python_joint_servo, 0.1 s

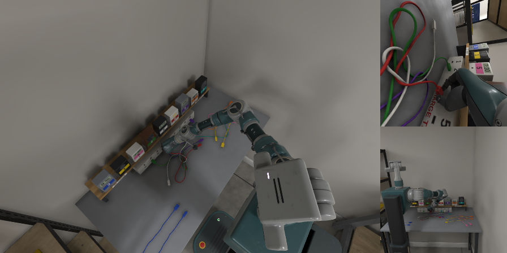R joints 75 40 -119 74 -6 10 34, 634 -132 39, 60 0 -80, 0 100 -1, 4, tips 19 34 124, 16 60 126, 7 45 62, -10 43 56, -22 42 51. Torso joints 810. Base. Camera 173 202 1119, 34 -43 -83, -79 -62 0
arm.servo_j([1.317, 0.690, -2.083, 1.294, -0.099, 0.175, 0.596])
arm.gripper.move(0.004)
arm.move_thumb(0.019, 0.034, 0.124)
arm.move_index(0.016, 0.060, 0.126)
arm.move_middle(0.007, 0.045, 0.062)
arm.move_ring(-0.010, 0.043, 0.056)
arm.move_little(-0.022, 0.042, 0.051)
torso.move(0.810)
base.move(0.000, 0.000, 0.000)

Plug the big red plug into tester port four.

arm.servo_j([1.315, 0.688, -2.080, 1.290, -0.099, 0.175, 0.595])
arm.move_thumb(0.019, 0.033, 0.124)
arm.move_index(0.016, 0.061, 0.126)
arm.move_ring(-0.010, 0.043, 0.055)
arm.move_little(-0.022, 0.041, 0.052)
base.move(0.000, 0.000, -0.001)
